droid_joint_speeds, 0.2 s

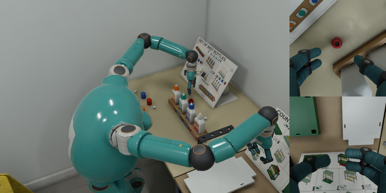R joints 109 71 -73 69 99 -100 -79, 585 -359 1033, 1 -1 -100, -21 98 -1, 22, tips 0 -20 129, 12 19 131, -12 19 130. L joints 96 82 -80 101 -83 79 -77, 498 329 895, 0 0 -100, -46 -89 0, 58, tips 0 38 145, 12 -37 147, -12 -37 147. Torso joints 432. Base. Camera 52 -1117 2078, 8 77 -63, 98 -17 -8

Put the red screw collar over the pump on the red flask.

[-0.03, -0.01, -0.01, 0.00, 0.00, 0.02, 0.00, 0.82, 0.000, 0.000, 0.000, 0.000, 0.000, 0.000, 0.000, 0.000, 0.000, -0.25, -0.12, -0.13, -0.08, -0.17, -0.35, 0.90, 0.54, 0.000, 0.000, 0.000, 0.000, 0.000, 0.000, 0.000, 0.000, 0.000, 0.006, 0.000, 0.000, 0.00]
